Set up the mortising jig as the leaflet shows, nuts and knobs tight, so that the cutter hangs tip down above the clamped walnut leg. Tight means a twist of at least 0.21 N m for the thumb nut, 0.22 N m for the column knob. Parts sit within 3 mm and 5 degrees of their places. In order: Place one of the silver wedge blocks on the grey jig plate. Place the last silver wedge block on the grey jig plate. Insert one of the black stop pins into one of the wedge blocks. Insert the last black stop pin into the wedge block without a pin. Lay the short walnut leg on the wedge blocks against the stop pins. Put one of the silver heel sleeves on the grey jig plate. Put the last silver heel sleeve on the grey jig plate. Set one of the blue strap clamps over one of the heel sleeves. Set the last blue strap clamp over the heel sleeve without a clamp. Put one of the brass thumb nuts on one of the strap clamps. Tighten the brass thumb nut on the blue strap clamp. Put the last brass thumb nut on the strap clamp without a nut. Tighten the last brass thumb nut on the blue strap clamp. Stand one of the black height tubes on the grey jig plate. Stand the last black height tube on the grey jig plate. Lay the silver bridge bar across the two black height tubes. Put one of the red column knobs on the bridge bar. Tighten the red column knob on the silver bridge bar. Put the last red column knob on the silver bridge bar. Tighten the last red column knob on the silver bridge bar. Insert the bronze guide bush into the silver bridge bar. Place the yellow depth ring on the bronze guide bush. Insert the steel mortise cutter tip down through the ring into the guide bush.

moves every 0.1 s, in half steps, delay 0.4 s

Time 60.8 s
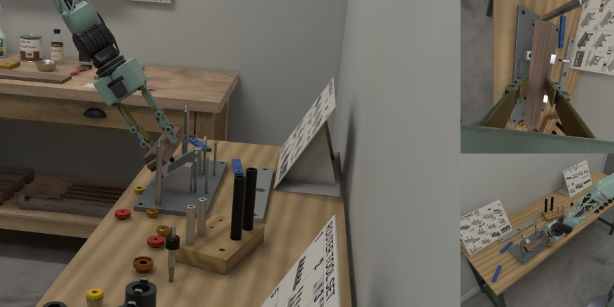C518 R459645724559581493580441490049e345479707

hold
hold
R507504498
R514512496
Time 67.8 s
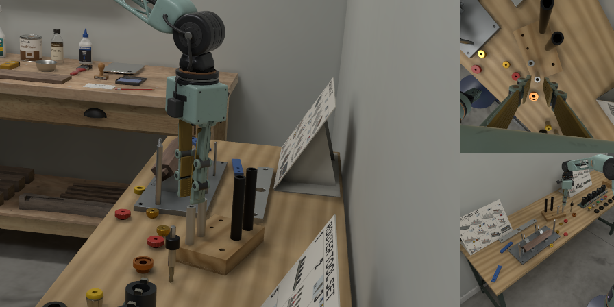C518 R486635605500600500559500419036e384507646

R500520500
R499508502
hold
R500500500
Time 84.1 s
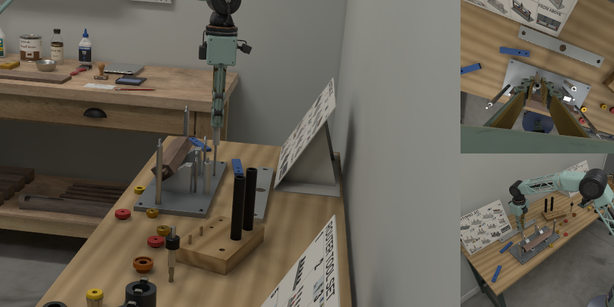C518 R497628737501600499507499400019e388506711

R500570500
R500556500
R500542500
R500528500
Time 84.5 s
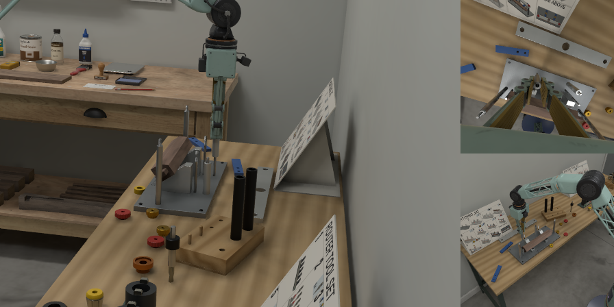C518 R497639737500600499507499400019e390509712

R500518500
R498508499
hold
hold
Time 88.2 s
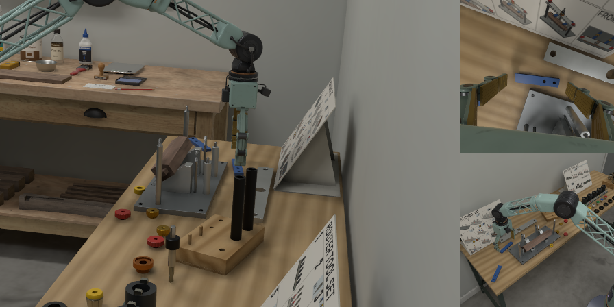C518 R515665766500600500506500400158e411538730

R500508500
hold
hold
R500500500500498500460
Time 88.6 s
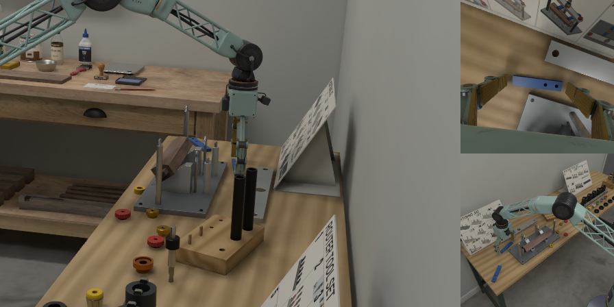C518 R515672766500600500506500400158e412540731

R500500500500498500460
R500500500500500500460
hold
R500500500500500500460
R500500500500500500460
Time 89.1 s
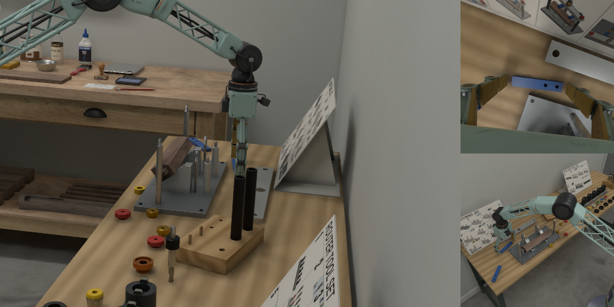C518 R515672766500600500506500400158e413541731

R500500500500500500490
R500500500500500500490
R498500499500500500490
hold
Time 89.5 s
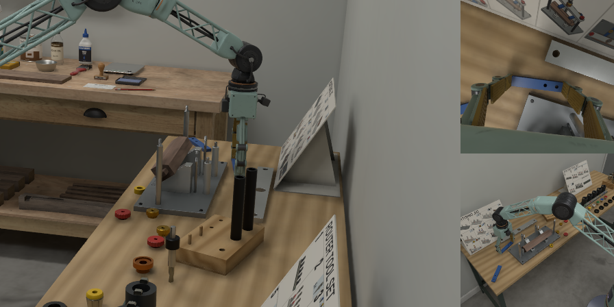C518 R515672766500600500507500400136e413541731

R500500500
hold
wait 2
R500488500
R500472500
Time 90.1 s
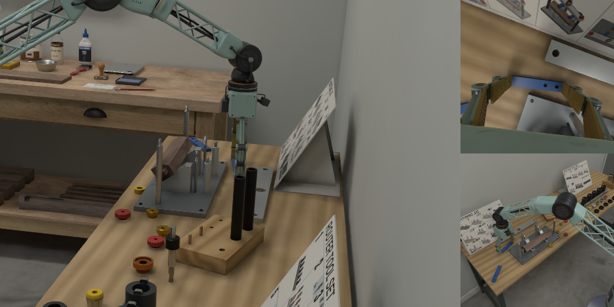C518 R515672766500600500507500400136e413541731

R498446499500498500500
R495422496502494501500
R485398487502484501500
R477386478500470500500
R465390468499456502500
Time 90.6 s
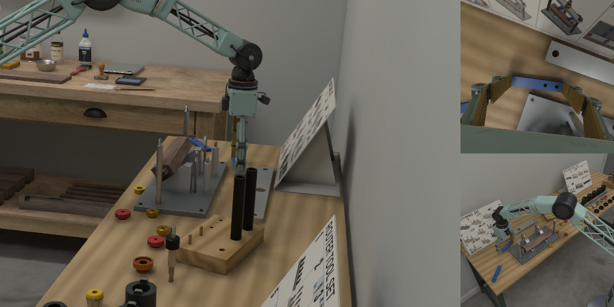C518 R515670766500600500507500400136e412540731

R455402460497444503500
R449416455497438503500
R448428451499436502500
R448438451497434503500
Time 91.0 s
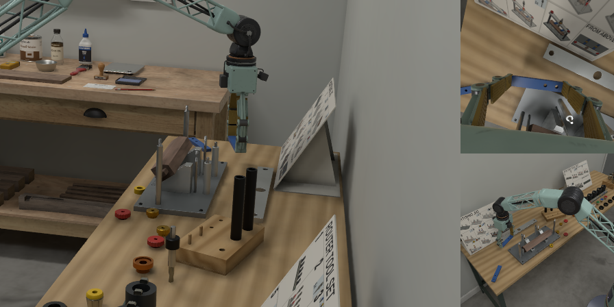C518 R513653764501600500516500401136e405528727

R448442453497434503500
R449450455497436503500
R452460454496440505500
R458482460496448505500
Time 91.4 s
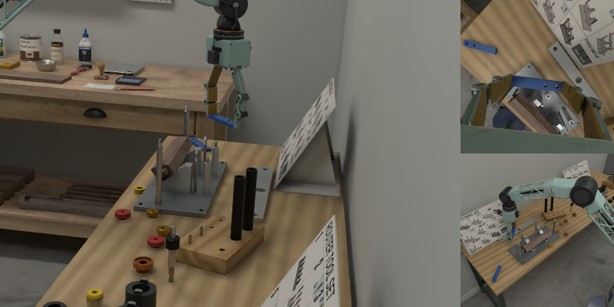C518 R502631754502600500562499422136e392512720

R465508468497456503500
R474536478497468503500
R483554486499480502500
R494554492499490502500
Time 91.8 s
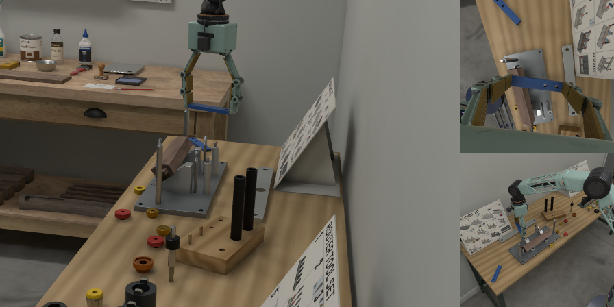C518 R490620744502600500592498461136e380501713

R498542496
R498526499
R500514500
hold
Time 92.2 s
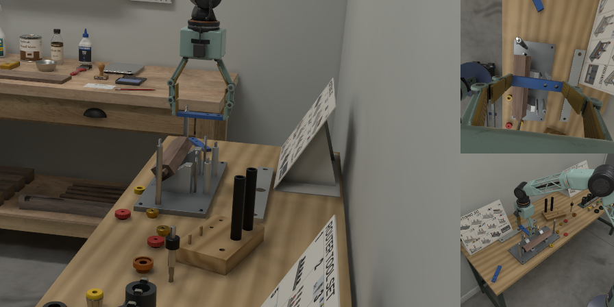C518 R485627739501600499599499486136e378498711

hold
hold
hold
R498508499
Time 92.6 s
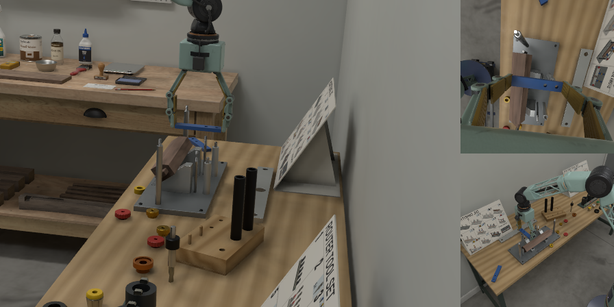C518 R484634738500600499599499487136e380500712

R498516499
R500520500502500501500
R500518500
R500516500
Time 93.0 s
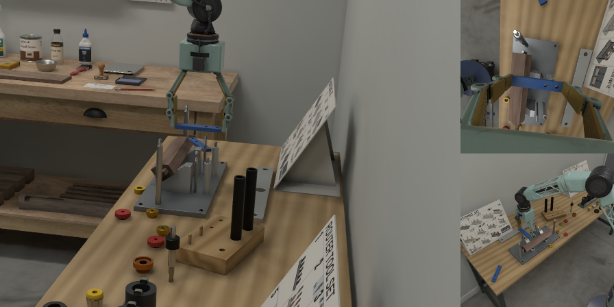C518 R484634738501600499599499487136e380500712

R500512500
hold
hold
hold
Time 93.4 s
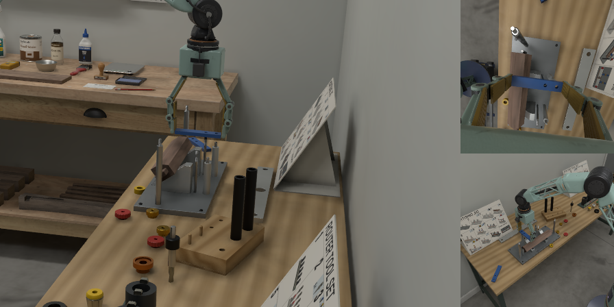C518 R484639738500600500599500487136e382501712

hold
R498506499
R498514499
R500520500
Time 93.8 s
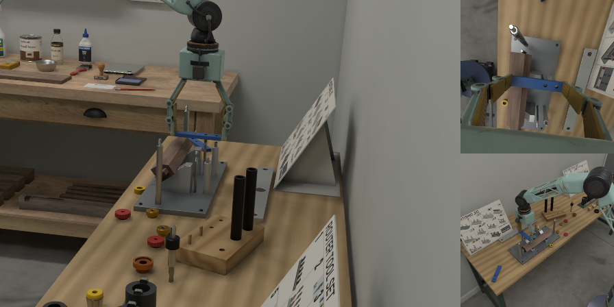C518 R484640738500600500599500487136e382502712

R500520500
R500518500
R500512500
R500504500
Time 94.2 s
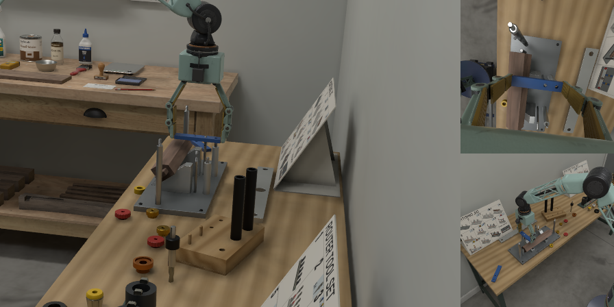C518 R484643738500600500599500487136e383502712

hold
hold
R500502500500500500515
R500502500500500500512
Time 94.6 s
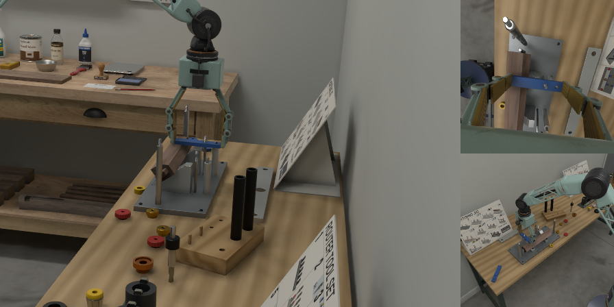C518 R484646738500600500599500487136e384504712

hold
hold
R500494500
R500482500
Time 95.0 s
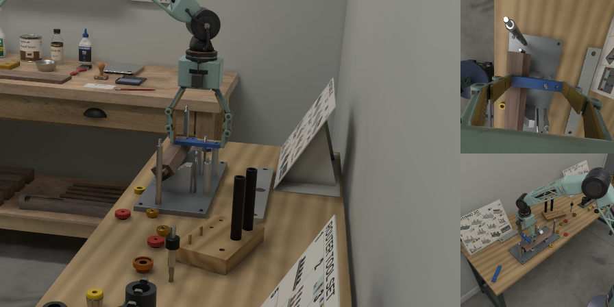C518 R484646738501600500599499487141e384503712

R500458500
R500432500
R498410506
R499394517499496502500
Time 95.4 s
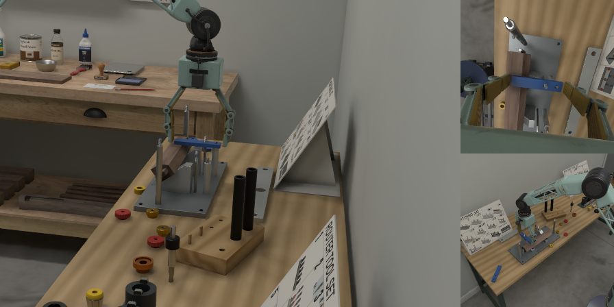C518 R484645738501600500599499487148e384503712

R496398539499492502500
R497422568500486503500
R495456595500482503460
R495490614499478502460
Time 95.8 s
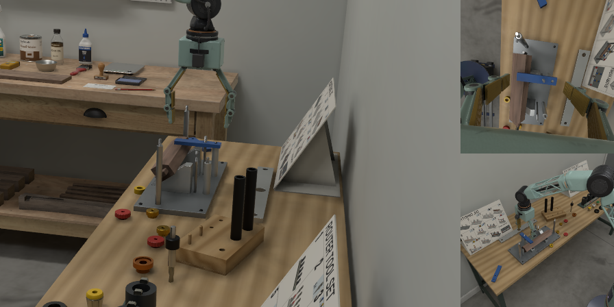C518 R484629739501600500599499488148e379499711

R494510625499476502460
R494520628502474501460
R495524627502474501460
R494524625503476500460
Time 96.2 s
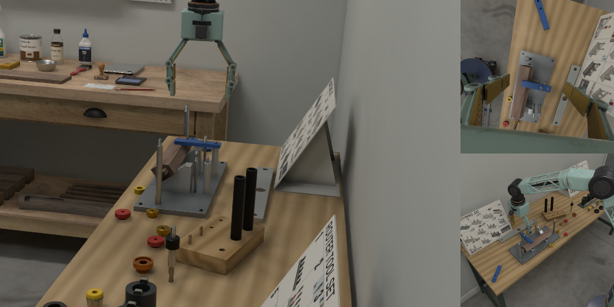C518 R483614752501600500600499497148e375497716

R494524628503476500460
R494522625503476500462
R495532624504476498500
R494546618504476498500
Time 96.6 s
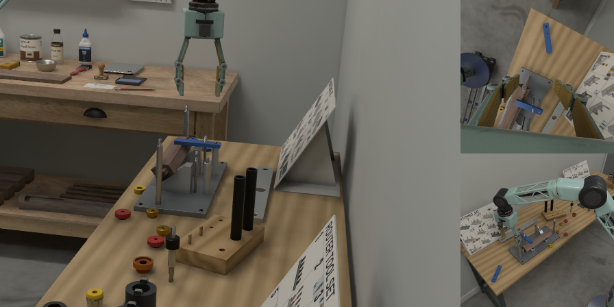C518 R482618783500600499598500518093e379505731

R495566603503480500500
R497590581503484500500
R499608554504490498500
R500612528506494500500
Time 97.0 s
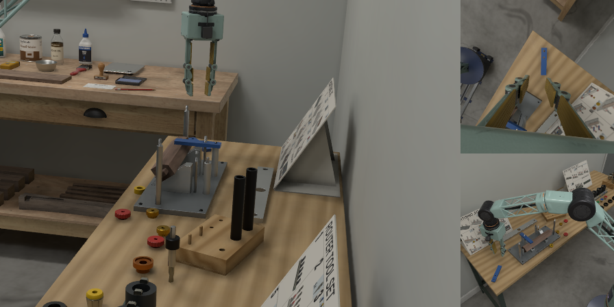C518 R481623810500600498593501536048e382515747

R499602510
R502586501504500498500
R498560499
R498540499
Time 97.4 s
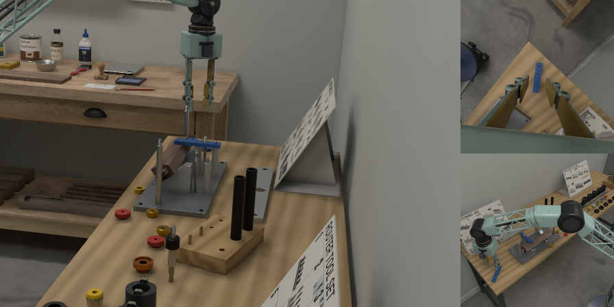C518 R480643826499600498589501545048e387527760

R498518499
R500506500
R500502500
hold
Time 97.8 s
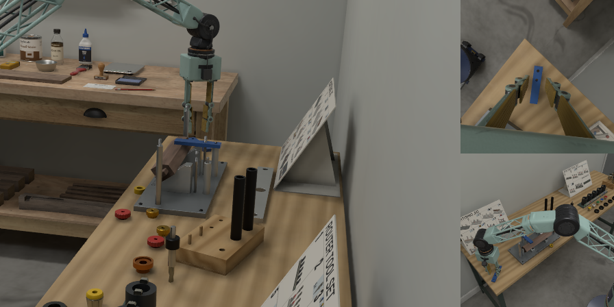C518 R480659826499600499589501546048e390533762

hold
R500508500
R500518500
R500530500
R500534500
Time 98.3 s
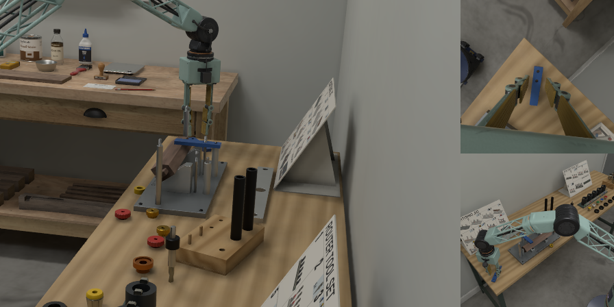C518 R480662826500600500589500546048e391533762

R502530501
R500520500
hold
hold
